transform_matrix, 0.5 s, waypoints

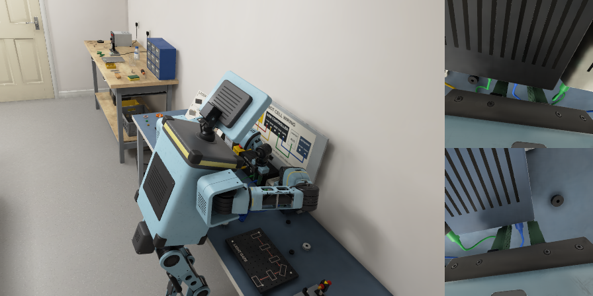R 492 -105 59, 0 -1 -100, 2 -100 1, 29. L 492 116 59, 0 2 -100, 0 -100 -2, 30. Base. Camera -495 -1038 1156, 45 73 -52, 88 -46 12
right matrix: 1.000 0.016 0.005 0.492 0.016 -1.000 -0.005 -0.105 0.005 0.006 -1.000 0.059; gripper: 0.029
left matrix: 1.000 0.003 0.004 0.492 0.002 -1.000 0.022 0.116 0.004 -0.022 -1.000 0.059; gripper: 0.030
base: 0.000 0.000 0.000

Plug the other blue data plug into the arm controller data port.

right matrix: 1.000 0.015 0.004 0.481 0.015 -1.000 -0.007 -0.108 0.004 0.007 -1.000 0.109; gripper: 0.030
left matrix: 1.000 0.002 0.004 0.481 0.002 -1.000 0.022 0.118 0.004 -0.022 -1.000 0.109
